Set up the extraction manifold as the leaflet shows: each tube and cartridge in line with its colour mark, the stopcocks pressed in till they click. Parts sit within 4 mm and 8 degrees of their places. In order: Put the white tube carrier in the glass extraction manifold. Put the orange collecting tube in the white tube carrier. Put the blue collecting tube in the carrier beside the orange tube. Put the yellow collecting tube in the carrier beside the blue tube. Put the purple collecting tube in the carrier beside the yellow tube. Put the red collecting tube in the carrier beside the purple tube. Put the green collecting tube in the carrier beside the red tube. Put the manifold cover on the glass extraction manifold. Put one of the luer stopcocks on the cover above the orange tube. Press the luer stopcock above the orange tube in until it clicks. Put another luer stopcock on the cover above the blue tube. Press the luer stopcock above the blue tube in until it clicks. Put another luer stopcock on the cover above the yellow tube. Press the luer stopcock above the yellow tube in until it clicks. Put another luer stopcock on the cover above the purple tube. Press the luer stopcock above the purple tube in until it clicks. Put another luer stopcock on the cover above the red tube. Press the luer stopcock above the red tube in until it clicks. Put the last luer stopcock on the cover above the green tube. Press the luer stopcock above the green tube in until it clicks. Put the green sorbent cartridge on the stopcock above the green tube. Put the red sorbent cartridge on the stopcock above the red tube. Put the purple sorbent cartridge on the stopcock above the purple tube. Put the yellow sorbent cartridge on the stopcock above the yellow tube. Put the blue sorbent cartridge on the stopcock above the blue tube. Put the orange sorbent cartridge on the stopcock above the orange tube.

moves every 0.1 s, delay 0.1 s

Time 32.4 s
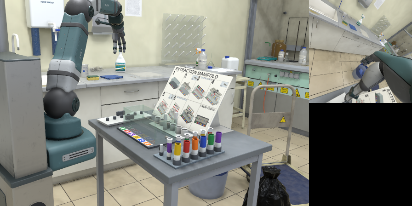C514 R456530640501600500520500598096t515488623i521606624m504606625e435487525

hold
R500497500
R500491500e500491500
R500483500e500482500
R500476500e500477500
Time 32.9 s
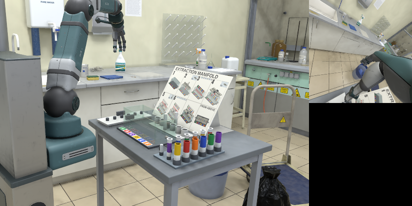C514 R456527640501600500520500598096t515488623i521606624m504606625e435486525

R500472500e500478501
R500474500e500478500
R500477499e500478500
R500480499e500478499
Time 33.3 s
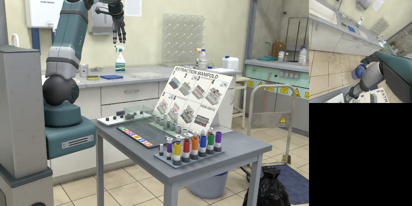C514 R456516640501600500520500598096t515488623i521606624m504606625e435476525

R500482500e500478500
R500487500e500480500
hold
hold
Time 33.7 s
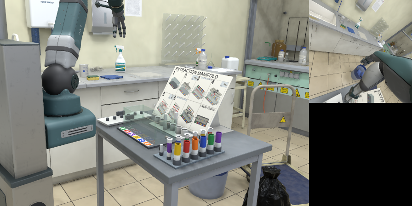C514 R456509640501600500520500598096t515488623i521606624m504606625e435467525

hold
hold
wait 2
B500500497
B500500491
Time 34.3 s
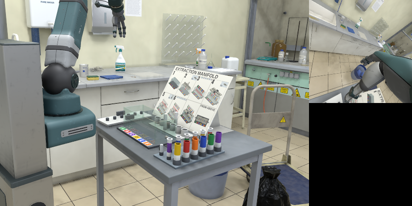C514 R456510640501600500520500598096t515488623i521606624m504606625e435467525

B500500485
R501499500 B500500479
R501499500 B500500474
R501500500 B500500468
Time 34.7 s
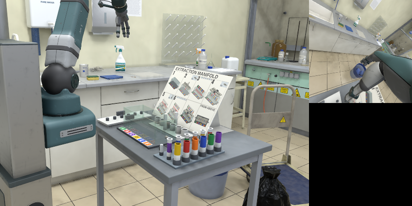C514 R462509639501600500524500597096t515488623i521606624m504606625e437467524

B500500463
B500500458
B500500454
B500500449
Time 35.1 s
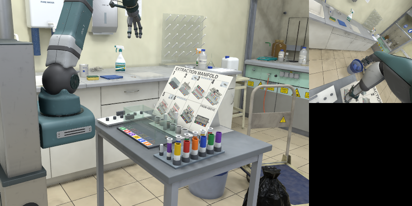C514 R479510633501600500534500594096t515488623i521606624m504606625e442467522

R501499499 B500500444
B500500439
B500500436
B500500432
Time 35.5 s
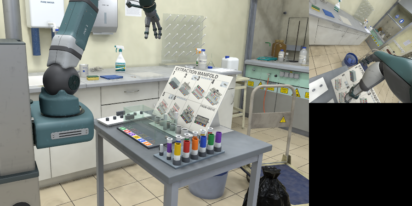C514 R504509621501600500549500587096t515488623i521606624m504606625e449467517

B500500428
B500500424
R501500499 B500500422
B500500419
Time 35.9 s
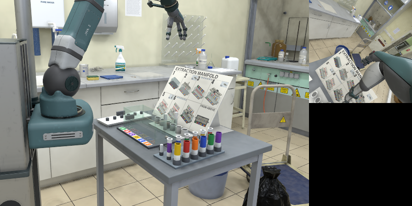C514 R528509603501600499563500577096t515488623i521606624m504606625e457467510

B500500417
B500500415
B500500413
R500500499 B500500412
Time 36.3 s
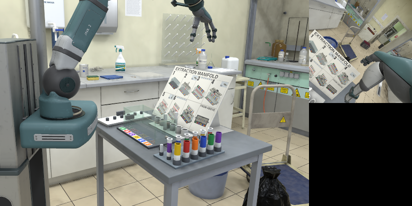C514 R558509568500600499582500558096t515488623i521606624m504606625e463467499

B500500411
B500500411
B500500410
B500500410
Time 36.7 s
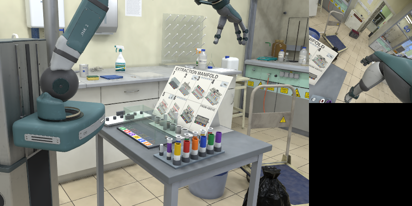C514 R576510529500600499594500535096t515488623i521606624m504606625e467467486

B500500410
B500500411
B500500413
B500500414
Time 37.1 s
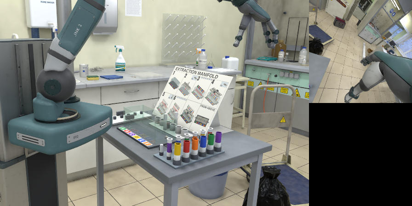C514 R584510486500600499600500509096t515488623i521606624m504606625e468467473

B500500416
B500500419
B500500422
B500500424
